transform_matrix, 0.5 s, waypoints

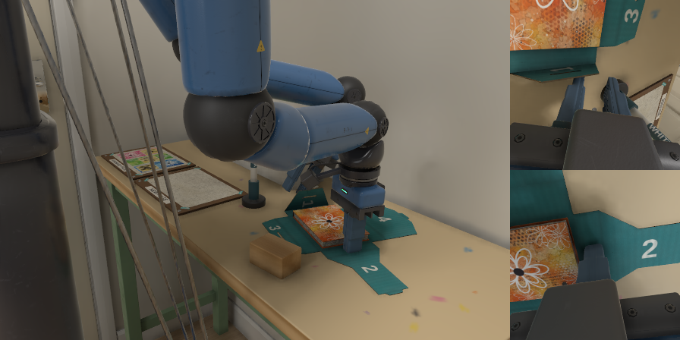R 385 -142 13, 0 0 -100, -27 -96 0, 0. L 415 53 51, -47 15 -87, -82 31 49, 26. Base. Camera -168 -605 410, 55 76 -34, 81 -59 0
right matrix: 0.963 -0.270 0.001 0.385 -0.270 -0.963 -0.001 -0.142 0.001 0.001 -1.000 0.013; gripper: 0.000
left matrix: -0.345 -0.815 -0.465 0.415 -0.938 0.313 0.148 0.053 0.025 0.487 -0.873 0.051; gripper: 0.026
base: 0.000 0.000 0.000

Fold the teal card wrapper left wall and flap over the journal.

right matrix: 0.963 -0.270 -0.005 0.384 -0.270 -0.963 -0.002 -0.143 -0.004 0.003 -1.000 0.006
left matrix: -0.301 -0.825 -0.478 0.429 -0.954 0.261 0.150 0.056 0.002 0.501 -0.865 0.022
